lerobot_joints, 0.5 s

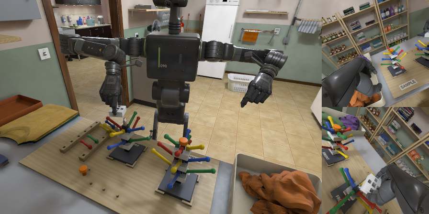R joints 103 58 -98 128 62 -72 69, 426 -184 270, 1 1 -100, 99 12 1, 32, tips 19 15 124, 14 79 125, 6 45 63, -10 42 57, -20 38 54. L joints 114 103 -105 127 102 -46 10, 360 325 313, 15 -39 -91, -93 26 -26, 18, tips 15 -24 124, 16 -70 125, 6 -44 74, -10 -40 66, -22 -39 60. Torso joints 373. Base. Camera 1015 83 644, -86 -12 -50, -15 99 2
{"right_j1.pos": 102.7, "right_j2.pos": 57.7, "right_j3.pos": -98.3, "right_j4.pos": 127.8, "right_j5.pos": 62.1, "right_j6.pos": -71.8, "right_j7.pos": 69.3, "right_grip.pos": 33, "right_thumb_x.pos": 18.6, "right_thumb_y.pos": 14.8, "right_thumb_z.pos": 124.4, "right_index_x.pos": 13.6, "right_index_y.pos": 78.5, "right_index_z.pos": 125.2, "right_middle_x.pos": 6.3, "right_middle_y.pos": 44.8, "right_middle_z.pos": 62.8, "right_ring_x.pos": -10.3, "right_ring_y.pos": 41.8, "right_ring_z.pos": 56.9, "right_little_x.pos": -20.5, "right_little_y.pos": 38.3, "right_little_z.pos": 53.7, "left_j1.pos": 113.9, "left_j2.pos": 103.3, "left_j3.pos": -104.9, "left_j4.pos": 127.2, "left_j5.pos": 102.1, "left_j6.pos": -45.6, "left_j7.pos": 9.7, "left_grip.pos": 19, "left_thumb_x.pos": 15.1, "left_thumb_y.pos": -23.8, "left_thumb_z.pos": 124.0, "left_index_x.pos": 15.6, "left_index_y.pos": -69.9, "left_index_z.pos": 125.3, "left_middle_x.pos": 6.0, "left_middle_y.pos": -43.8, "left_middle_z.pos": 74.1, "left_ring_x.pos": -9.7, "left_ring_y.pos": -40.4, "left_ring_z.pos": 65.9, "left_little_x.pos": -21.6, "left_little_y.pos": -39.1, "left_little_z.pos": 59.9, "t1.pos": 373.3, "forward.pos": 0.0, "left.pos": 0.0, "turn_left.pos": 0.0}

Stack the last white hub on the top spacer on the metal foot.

{"right_j1.pos": 100.8, "right_j2.pos": 45.9, "right_j3.pos": -98.6, "right_j4.pos": 128.7, "right_j5.pos": 58.2, "right_j6.pos": -89.5, "right_j7.pos": 99.0, "right_grip.pos": 18, "right_thumb_x.pos": 19.9, "right_thumb_y.pos": 56.8, "right_thumb_z.pos": 110.4, "right_index_x.pos": 20.7, "right_index_y.pos": 38.8, "right_index_z.pos": 111.3, "right_middle_x.pos": 6.3, "right_middle_y.pos": 44.6, "right_middle_z.pos": 63.2, "right_ring_x.pos": -10.4, "right_ring_y.pos": 41.7, "right_ring_z.pos": 56.7, "right_little_x.pos": -19.5, "right_little_y.pos": 38.1, "right_little_z.pos": 54.3, "left_j1.pos": 113.9, "left_j2.pos": 103.3, "left_j3.pos": -104.9, "left_j4.pos": 127.2, "left_j5.pos": 102.1, "left_j6.pos": -45.6, "left_j7.pos": 9.7, "left_grip.pos": 18, "left_thumb_x.pos": 15.1, "left_thumb_y.pos": -23.9, "left_thumb_z.pos": 124.0, "left_index_x.pos": 15.5, "left_index_y.pos": -69.5, "left_index_z.pos": 125.2, "left_middle_x.pos": 5.9, "left_middle_y.pos": -43.9, "left_middle_z.pos": 74.3, "left_ring_x.pos": -9.7, "left_ring_y.pos": -40.5, "left_ring_z.pos": 65.9, "left_little_x.pos": -21.1, "left_little_y.pos": -39.1, "left_little_z.pos": 59.3, "t1.pos": 373.1, "forward.pos": 0.0, "left.pos": 0.0, "turn_left.pos": 0.0}
